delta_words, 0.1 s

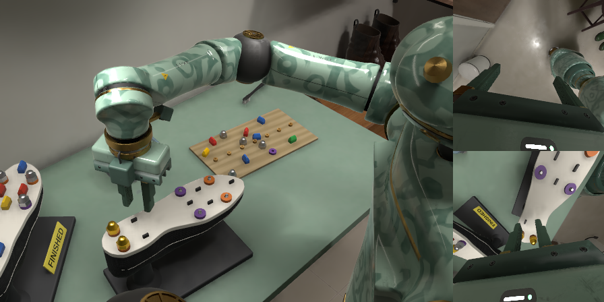R -137 573 529, -1 100 -1, 95 0 -30, 28. L 42 487 -127, 0 100 0, 23 0 97, 110. Base. Camera 787, 1 66 75, 100 -2 0

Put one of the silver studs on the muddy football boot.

R right 18 away 52 ccw 10 L right 0 tipaway 0 B500500500
